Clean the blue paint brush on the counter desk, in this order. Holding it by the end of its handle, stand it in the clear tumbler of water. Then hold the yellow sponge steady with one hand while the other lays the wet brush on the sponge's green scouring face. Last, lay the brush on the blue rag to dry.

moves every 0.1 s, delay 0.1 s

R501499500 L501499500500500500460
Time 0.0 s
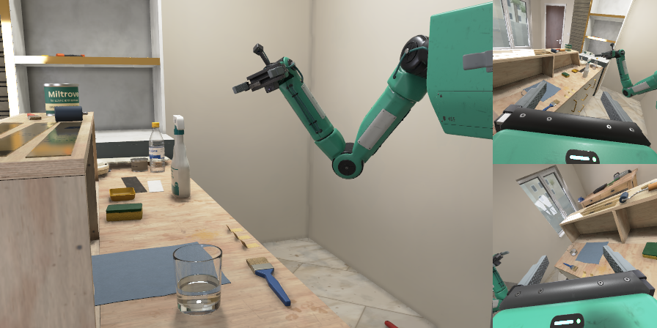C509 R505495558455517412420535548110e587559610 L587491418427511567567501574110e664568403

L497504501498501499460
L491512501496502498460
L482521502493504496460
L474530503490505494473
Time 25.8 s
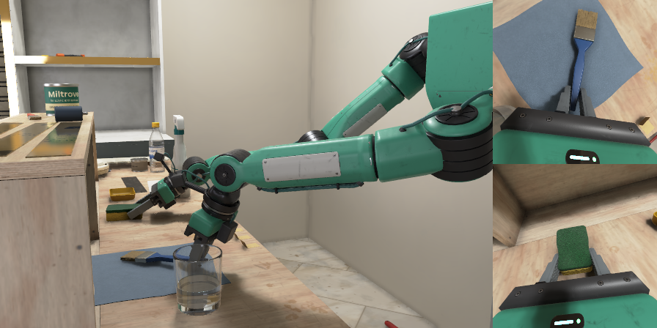C509 R419585548416552483481500598055e555545580 L475586455462591517540500591018e583520416

hold
hold
L502499499
hold
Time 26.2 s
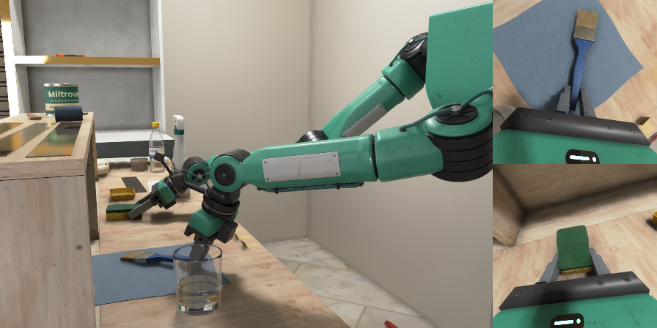C509 R419585548416552483481500598055e555545580 L475586455462591517540500591018e583520416

hold
hold
R502498500500501500540 L501499499500500500524
R502498500500501500540
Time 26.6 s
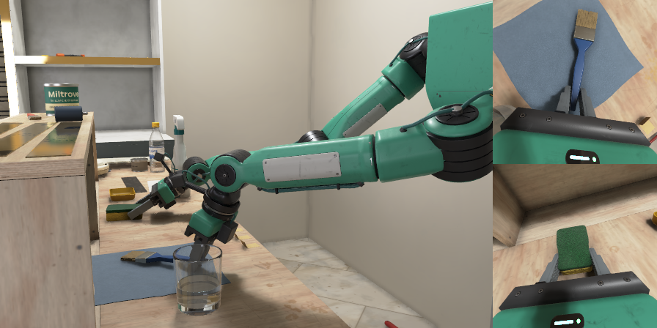C509 R419585548416552483481500598055e555545580 L475586455462591517540500591018e583520416

R501498499500500500533
hold
hold
hold
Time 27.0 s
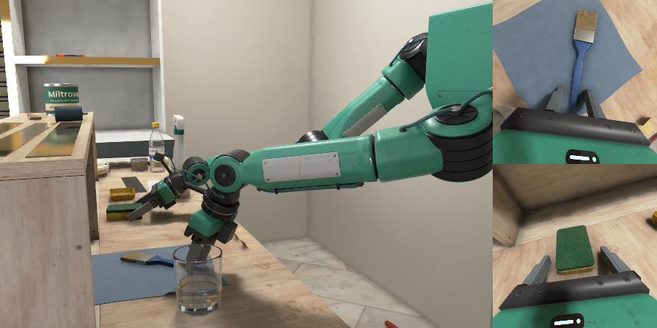C509 R419585548416552484481500598100e555545580 L475586455462591517540500591042e583520416

R504493500 L504493499
R507485501 L506485498
R514475502 L511475495
R521465503 L517466493
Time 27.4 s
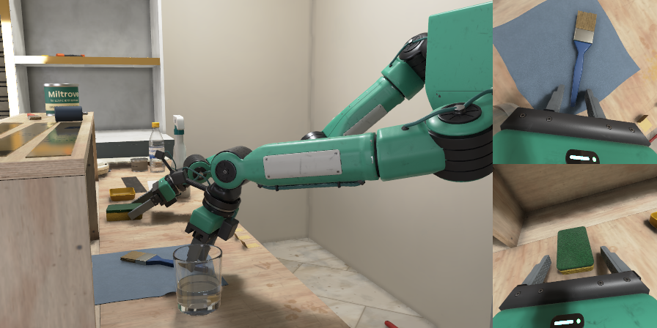C509 R420583549416552484481500598100e557546581 L476583454462591517540500591042e584519414

R527461505 L521461491
R530460505 L523460490
R527466504 L521466491
R520475503 L516475493
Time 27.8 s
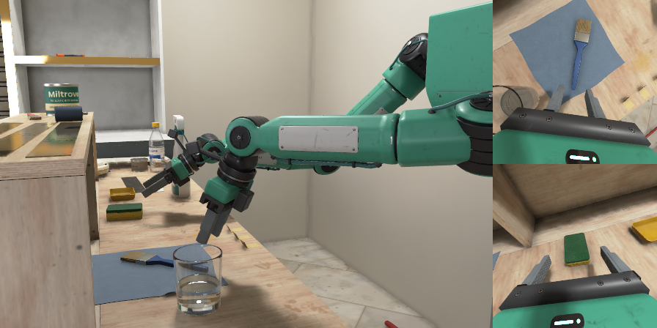C509 R431567551416552484481500598100e564551591 L484568451462591516540500592042e588514400

R512486502 L510485496
R505494501 L505494498
hold
hold
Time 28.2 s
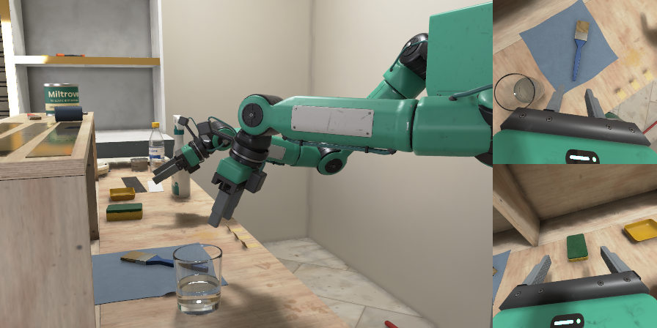C509 R436560552416552484481500598100e567552595 L488561449462591517540500592042e591512395

hold
R502498499
hold
R502498499
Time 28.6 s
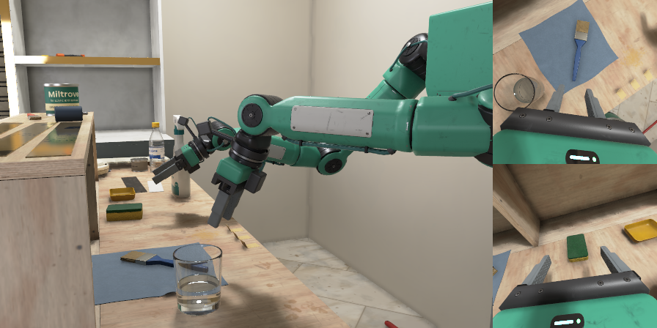C509 R436560552416552484481500598100e567552595 L488561449462591517540500591042e591512395

hold
hold
hold
hold
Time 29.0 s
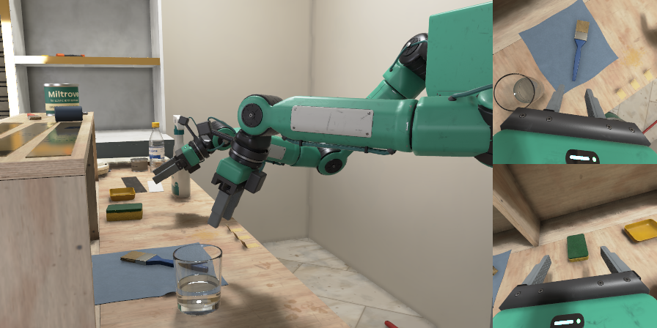C509 R436560551416552484481500598100e567552595 L488561449462591517540500591042e591512395

hold
hold
hold
hold
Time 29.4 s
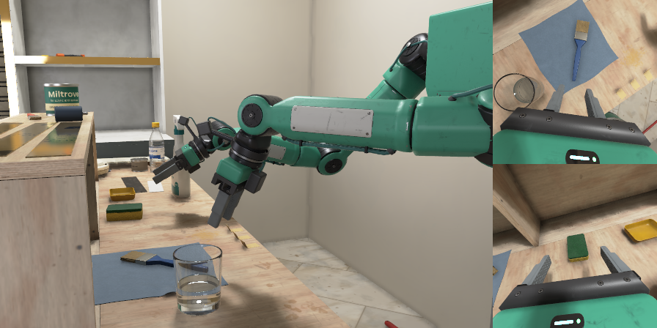C509 R436560551416552484481500598100e567552595 L488561449462591517540500591042e591512395

hold
hold
hold
hold
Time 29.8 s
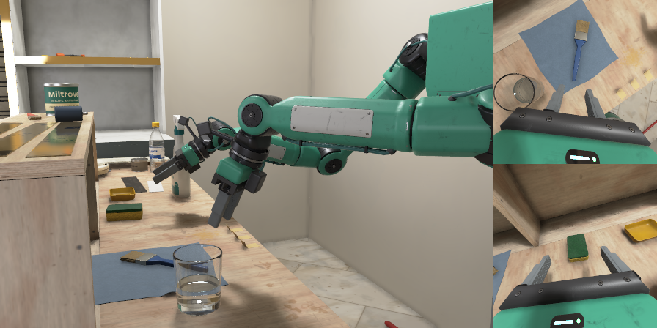C509 R436560551416552484481500598100e567552595 L488561449462591517540500591042e591512395

hold
hold
hold
hold
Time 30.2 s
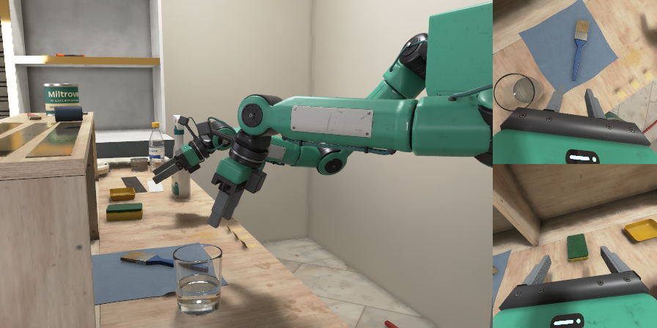C509 R436560551416552484481500598100e567552595 L488561449462591517540500591042e591512395

hold
hold
hold
hold
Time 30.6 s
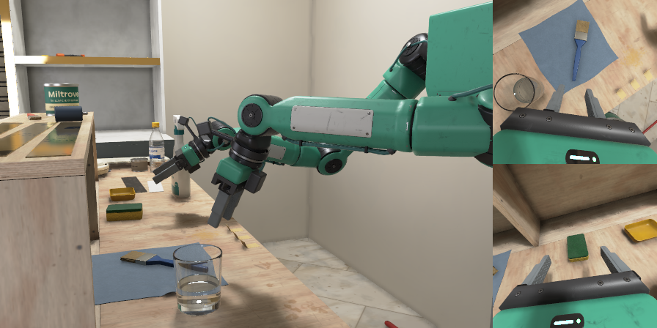C509 R436560551416552484481500598100e567552595 L488561449462591517540500591042e591512395

done
